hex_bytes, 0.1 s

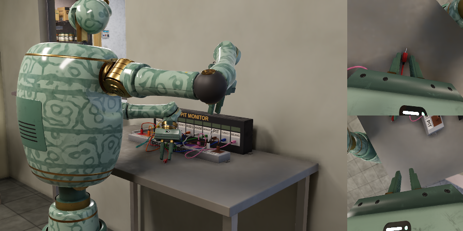R 146 228 1381, -17 96 24, 83 0 56, 23. L -35 468 1610, -11 87 -49, -98 0 22, 23. Base. Camera 1311, 0 18 98, 100 0 0

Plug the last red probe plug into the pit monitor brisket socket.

800800800800800800CB67F37F8821800800800C95800800800
